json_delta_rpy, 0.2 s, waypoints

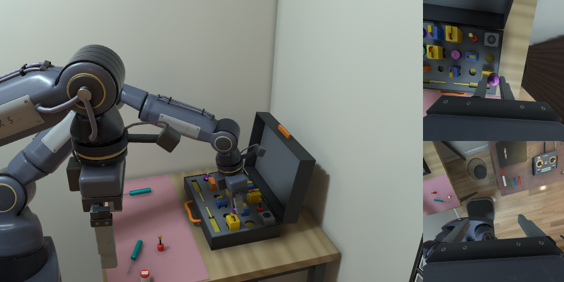R 366 -254 1255, 0 0 -100, 0 -100 0, 110. L 634 219 927, 17 3 -99, 19 -98 0, 26. Base. Camera 444 -771 1669, 10 87 -47, 99 -12 0

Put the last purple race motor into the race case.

{"right": {"position": {"x": 0.0, "y": -0.1, "z": -0.2}}, "left": {"position": {"x": 34.9, "y": 18.6, "z": -26.0}, "rotation": {"roll": 0.2, "pitch": -0.4, "yaw": -0.9}, "grip": 0.15}}
